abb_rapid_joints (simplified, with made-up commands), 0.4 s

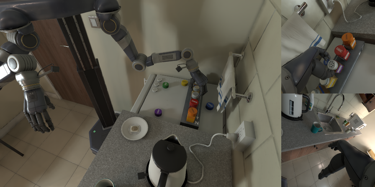R joints 52 63 -78 127 40 -98 59, 425 -158 302, 0 0 -100, 100 0 0, 96, tips 15 -12 123, 21 106 124, 4 106 125, -13 107 122, -28 104 102. L joints 73 31 -19 75 31 -73 -35, 395 600 137, 0 0 -100, -94 -34 0, 44, tips 15 -17 125, 24 -77 125, 7 -76 125, -10 -42 63, -22 -39 57. Torso joints 748. Base. Camera 910 113 791, -68 18 -71, 32 94 -7
T_ROB_R: MoveAbsJ [52.3,63.3,-78.2,126.9,39.8,-97.5,58.5], v10, fine, tool0;
T_ROB_R: g_MoveTo 96.0;
T_ROB_R: Set_thumb [14.9,-12.0,123.1];
T_ROB_R: Set_index [21.1,105.6,124.2];
T_ROB_R: Set_middle [3.9,106.3,125.3];
T_ROB_R: Set_ring [-12.6,106.7,121.6];
T_ROB_R: Set_little [-28.2,104.3,102.2];
T_ROB_L: MoveAbsJ [73.3,30.6,-18.6,75.4,30.7,-73.4,-35.2], v10, fine, tool0;
T_ROB_L: g_MoveTo 43.9;
T_ROB_L: Set_thumb [14.9,-17.3,124.6];
T_ROB_L: Set_index [23.6,-76.5,125.4];
T_ROB_L: Set_middle [6.6,-76.0,125.2];
T_ROB_L: Set_ring [-10.2,-41.7,63.1];
T_ROB_L: Set_little [-21.9,-39.3,56.7];
Set_torso [748.2];
Set_base [0.0,0.0,0.0];

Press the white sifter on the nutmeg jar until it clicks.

T_ROB_R: MoveAbsJ [52.2,63.3,-78.2,126.9,39.8,-97.5,58.5], v10, fine, tool0;
T_ROB_L: MoveAbsJ [75.9,26.9,-17.9,79.7,30.7,-75.4,-37.5], v80, fine, tool0;
T_ROB_L: Set_thumb [14.9,-17.1,124.6];
T_ROB_L: Set_index [23.2,-76.7,125.0];
T_ROB_L: Set_middle [6.7,-76.0,125.1];
T_ROB_L: Set_ring [-10.2,-41.1,64.6];
T_ROB_L: Set_little [-20.9,-38.8,58.6];
